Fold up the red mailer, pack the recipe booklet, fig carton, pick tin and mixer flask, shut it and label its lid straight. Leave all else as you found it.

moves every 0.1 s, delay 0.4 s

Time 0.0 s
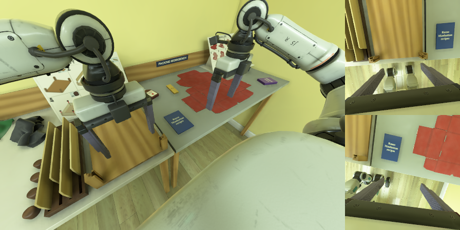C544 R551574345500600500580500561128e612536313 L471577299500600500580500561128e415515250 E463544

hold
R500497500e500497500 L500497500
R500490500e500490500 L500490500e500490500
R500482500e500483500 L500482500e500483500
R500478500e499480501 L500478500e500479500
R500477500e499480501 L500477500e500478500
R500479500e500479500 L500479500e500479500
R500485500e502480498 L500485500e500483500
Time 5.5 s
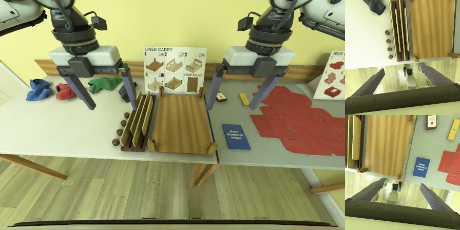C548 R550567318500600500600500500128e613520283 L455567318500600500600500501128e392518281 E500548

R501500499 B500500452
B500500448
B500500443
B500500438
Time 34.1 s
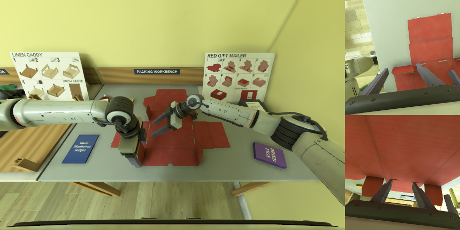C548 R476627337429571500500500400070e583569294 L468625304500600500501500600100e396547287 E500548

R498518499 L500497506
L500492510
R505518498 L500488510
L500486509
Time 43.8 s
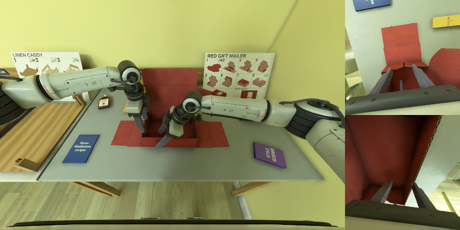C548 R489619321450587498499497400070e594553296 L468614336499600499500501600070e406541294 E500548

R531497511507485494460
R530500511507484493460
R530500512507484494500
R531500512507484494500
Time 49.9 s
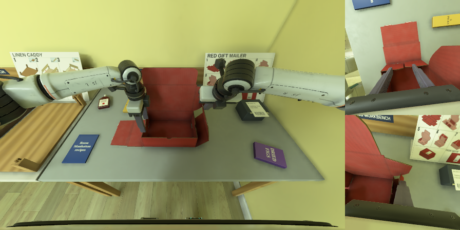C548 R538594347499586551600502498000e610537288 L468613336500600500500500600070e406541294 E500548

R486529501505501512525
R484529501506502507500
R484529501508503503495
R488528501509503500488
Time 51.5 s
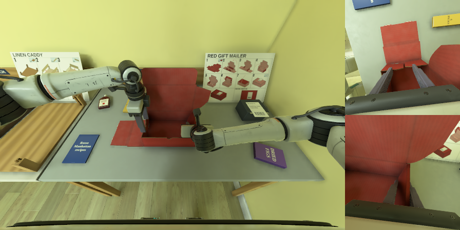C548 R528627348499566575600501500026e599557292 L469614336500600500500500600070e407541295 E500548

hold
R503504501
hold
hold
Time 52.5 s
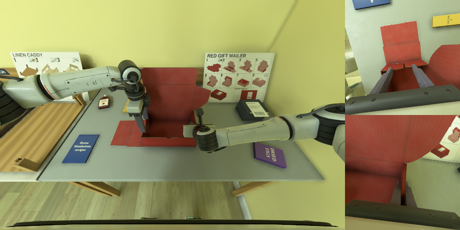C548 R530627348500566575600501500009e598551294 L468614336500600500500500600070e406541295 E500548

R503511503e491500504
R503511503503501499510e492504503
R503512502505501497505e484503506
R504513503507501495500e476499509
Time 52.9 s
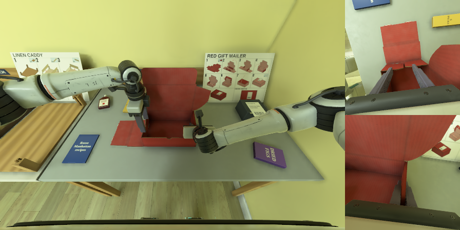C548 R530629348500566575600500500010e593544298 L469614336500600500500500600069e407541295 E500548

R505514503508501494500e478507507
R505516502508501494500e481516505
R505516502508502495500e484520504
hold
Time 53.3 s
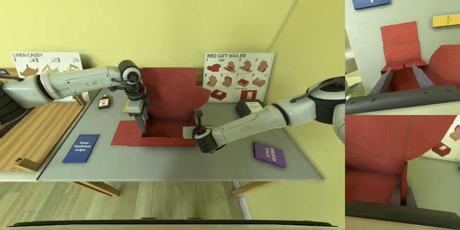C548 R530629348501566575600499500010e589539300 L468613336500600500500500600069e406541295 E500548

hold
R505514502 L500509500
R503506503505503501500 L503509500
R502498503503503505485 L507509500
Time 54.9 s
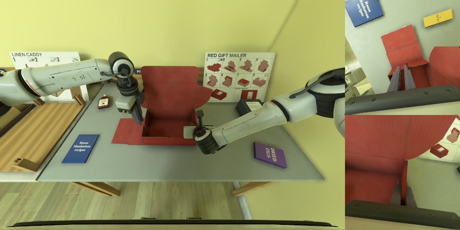C548 R531627348501564577600500499009e589538299 L461606334500600500527500596000e399537290 E500548

L475506507500519501500e491499492
L475505508500518501500e492502493
L475506507500519500500e492503493
L475506507500519500500e492501493
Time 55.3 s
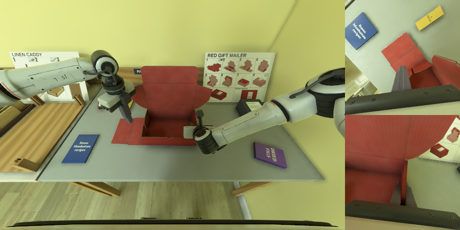C548 R531628348501564577600500499009e589538299 L450607335500600500553500585000e393537285 E500548

L475506507500519500500
L476505508500519500500
L476506507500518500500
L476507507500518501500
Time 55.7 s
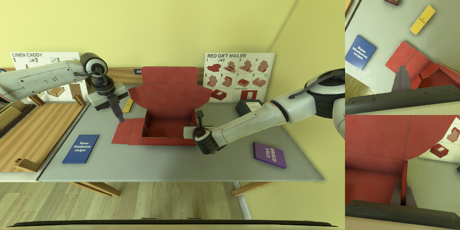C548 R531628348501564577600500499009e589538299 L439609338500600500575500566000e389538282 E500548

L479509508501519501500
L484511508501519500500
L489516509500519500500
L493521510500519500500
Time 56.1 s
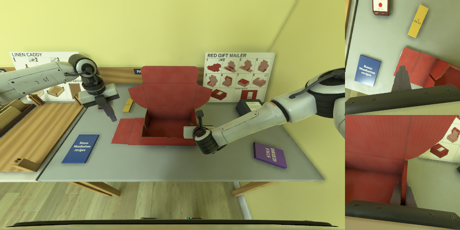C548 R531628348501564577600500499009e589538299 L428612341500600499591500542000e386539279 E500548

L497524510500519500500
L500523509500517500500
L501514506501510501500
L500505502
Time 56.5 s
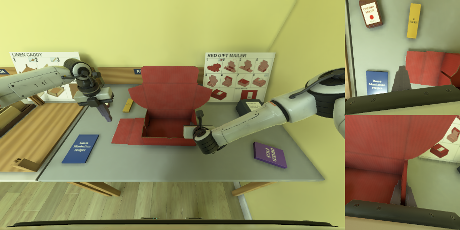C548 R531628348501564577600500499009e589538299 L421618345500600500599500514000e387542280 E500548

L500500500500501500500
hold
hold
hold
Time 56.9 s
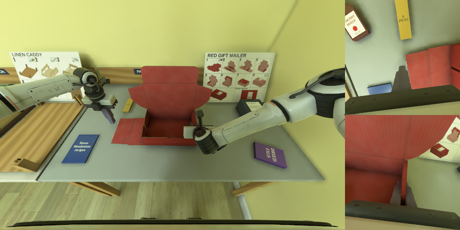C548 R531628348501564576600500499009e589538299 L421625348499600500600501494000e390544281 E500548

hold
L500499500
R500499499 L500498499
hold
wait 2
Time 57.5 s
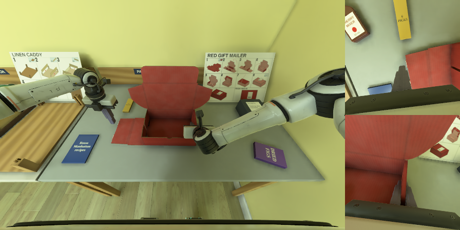C548 R531628348501564577600500499009e589538299 L421625348499600500600501493000e390544282 E500548

L500508502
L499516504
L499518504
L501515502501499499500
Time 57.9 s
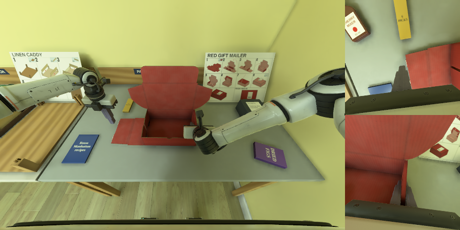C548 R531628348501564577600500499009e589538299 L421625348499600500600501493000e389544281 E500548

L507509501
L510503500500500500500
L508500500
L504499500501500500500
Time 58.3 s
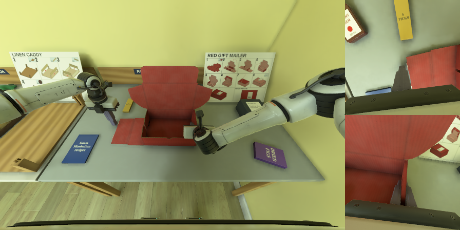C548 R531628348501564577600500499009e589538299 L421632350500600500600500494000e391547282 E500548

L503497500508501499500
L503494500515501498500
L503492499518500498500
L504492500519500498500
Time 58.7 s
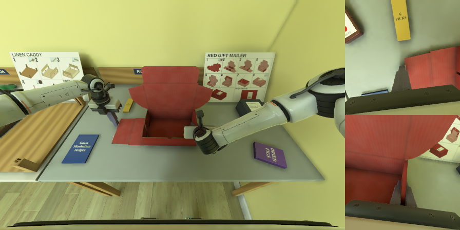C548 R531628348502564576600499499009e589537299 L423632350499600501600501494000e392548283 E500548

L505493500518497498500
L505492499516494498500
L507487499515493499500
L510481499514493499500
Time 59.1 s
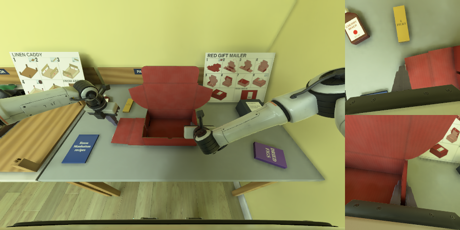C548 R531628348501564576600499499009e589537299 L423630350500597526600501495000e381547272 E500548

L516470500509498498500
L522461500503503498500e500485503
L527459500501506499500e504483509
L531462500500506499500e507488512
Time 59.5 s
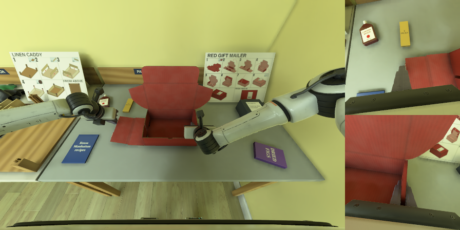C548 R532628348501565576600499499009e589537299 L425624350496588548600502506000e377547265 E500548

L536466499
L539469499
L543475499
L544480500500500500533
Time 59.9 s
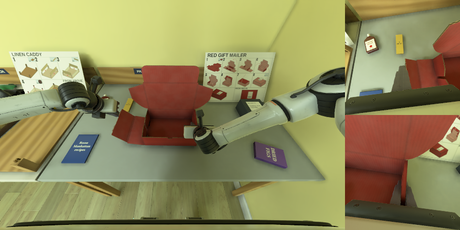C548 R531628348502565576600499498009e589537299 L435607350500586551600500500000e378541268 E500548

L540487500500500498500
L534494500501500496540
L525502500503500490540
L517511500504500484540
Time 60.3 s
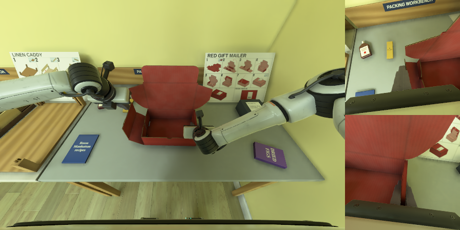C548 R531628348502565576600500498009e589538299 L453596349500586550600500499000e387538279 E500548

L511520500504500482540
L511526500504500483526
L513528501505499488500
L515528500506498492494
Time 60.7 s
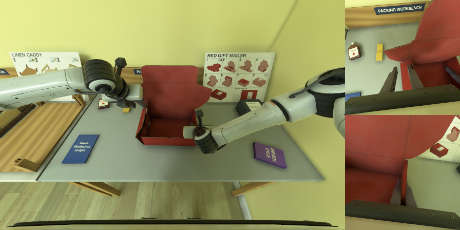C548 R531628348502565576600500498009e589538299 L465596349512584553599486499054e389540281 E500548

L515528499508497496500
L513528499509497500488
L507526499508498507500
L501523500506499513480
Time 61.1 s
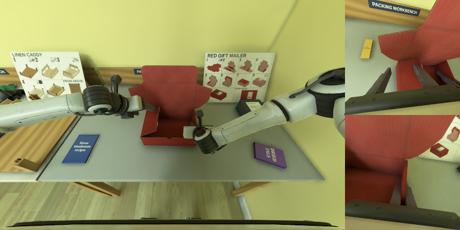C548 R531628348501565576600500499009e589538299 L471607350527575560594466499080e385550276 E500548

L496520501505499516500
L497522499503500517490e521504517
L494524499502500515490e523484524
L493522501502500512500e523466528
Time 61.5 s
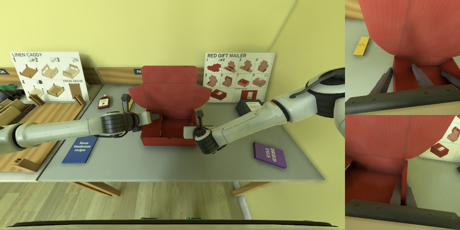C548 R532628347502566575600499498009e589537299 L474618350518569570597476499051e391560279 E500548

L492513502501500507491e516472519
Le504487506
L496503501
hold
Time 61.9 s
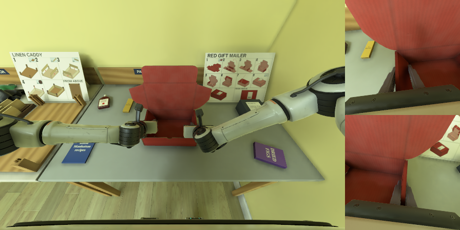C548 R531628348501566575600499499009e589537299 L472627349503567575600498499039e401554288 E500548

L494502501499499501490
L491501501499499501490
L490501501499499502490
L492501501499499502490
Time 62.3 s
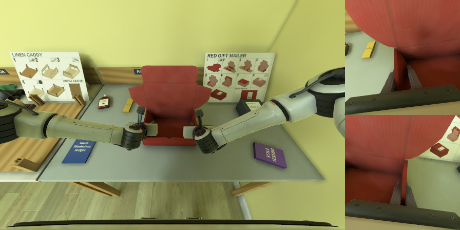C548 R531628348501566576600500498009e589537299 L471627350502566575600499498032e402551290 E500548

L494502501500499502490
L495502501500499503490
L496502501499499503491
L497502501499499502492
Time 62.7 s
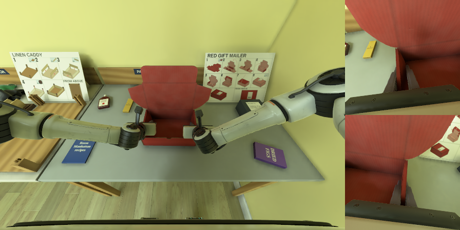C548 R530628348501565576600500499009e588538299 L469627350503566575600498498021e400551289 E500548

L498502501499499501493
L498502500499500501494
L499502500499500501495
L499502500500499501495
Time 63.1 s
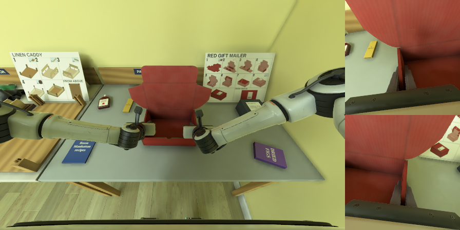C548 R531628348501565576600500498009e589537299 L469627350502566575600499499012e400551289 E500548

hold
hold
L502505499500500500508e513483511
L501508500501500500500e524467519
L500511500e528469518
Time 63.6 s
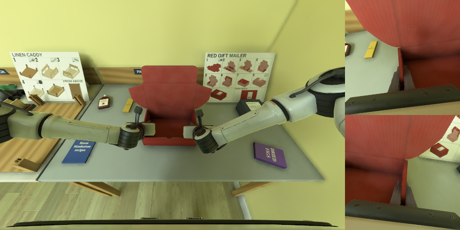C548 R531628348501565576600499499009e589537299 L468627350502566575600499499009e400551289 E500548

L499513500502499501500e528479515
Re501502500 L499514500e529487513
L499511501503499500500e528487511
Le519497507
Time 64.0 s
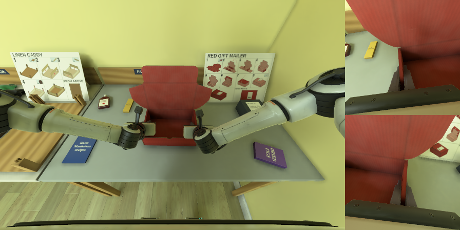C548 R531628348502566575600499498009e588537300 L469627350502566575600499498009e407538295 E500548

L498510501503499501510
L498511501505499503505e521506507
L497512501508499505500e531505510
L497514501508500506500e525513508
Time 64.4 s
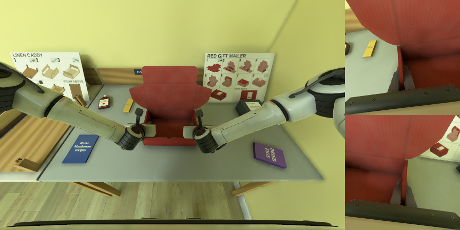C548 R531629348502566575600499498009e588538300 L468630350502566575600499498010e416530298 E500548

L497516501507499506500e519520507
Le514522506
hold
L497516500
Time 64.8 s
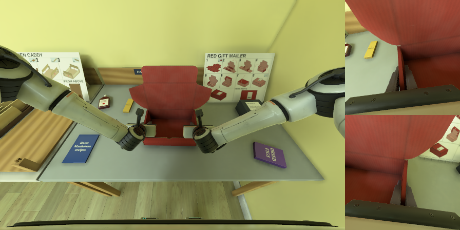C548 R531628348502565576600500498009e588538300 L468629351500564577600503498015e423526300 E500548

L497514500507498502500
L498507500504497498500e494519501
R499498502502499501523 L499498501502497495517e479515496
R499497504 L499494501503498496500
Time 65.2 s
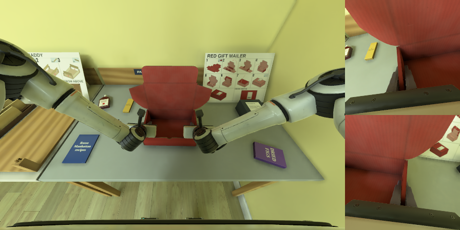C548 R531628348502566575600500498009e589538300 L468629351499565576600506496015e424525300 E500548

R499496505 L500493502e490509498
R501497504 L501495501
R500498501500500500500 L500496500501499500500
R500488496496501500500 L500487496496500500500e487493494
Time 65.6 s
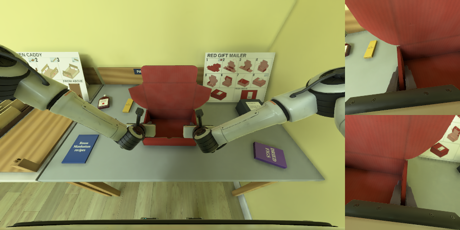C548 R531627348501565576600500499009e589537299 L468628350501566575600500498015e418526298 E500548

R500475491492500500500 L500474492492500500500e476486488
R500470489489500500500 L500468489490500500500e475484486
R500470489489500500500 L500469488490500501500e476486486
R500470489489500500500 L500470489490500500500e482486487
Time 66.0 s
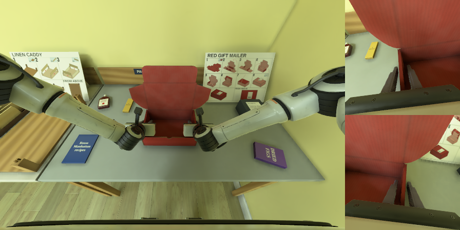C548 R530625349501565576600500499032e590534299 L468626350501566575600500499032e414527297 E500548

R501471488489501500497 L497471489489500500540e485479486
R506474488491506502500 L482477486488500500540
R512480487492511504500 L465486482487500500540
R515485486492514505500 L458494482485499500540e463498469
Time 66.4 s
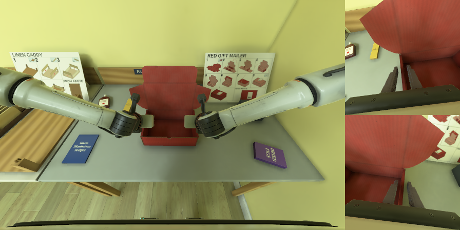C548 R531612345501576565600500499032e594520295 L468612345500576565600500499032e404520291 E500548

R516488485491515505500 L458499483484499501540e466509472
R517490485491515504500 L464503485483500501540e479506480
R516490485491515504500 L470505487483500501540
R516490485491515505500 L467506487485499500540
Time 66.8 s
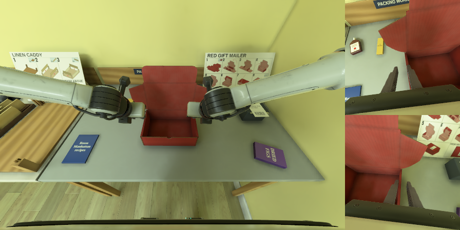C548 R534601339504584554599504487029e599513290 L458603338501587550600500499039e391514279 E500548

R515490485492515505500 L459509484487499500540
R513491485492515505500 L454510483489500501538e479517477
R514491485491515504500 L453510483491500501500
R515491485491515504500 L453510484493500501500
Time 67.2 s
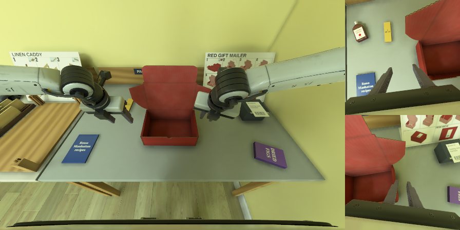C548 R541596332508591540593508464029e605510285 L442604332500596527600500500079e383517271 E500548

R515490485491515505500e513497488 L453509484494500501500
R517489484491515505500 L453510484494500500500e486517474
R519488483491515505500 L454511484494500500500
R520487482491515504500 L455515484495499501500
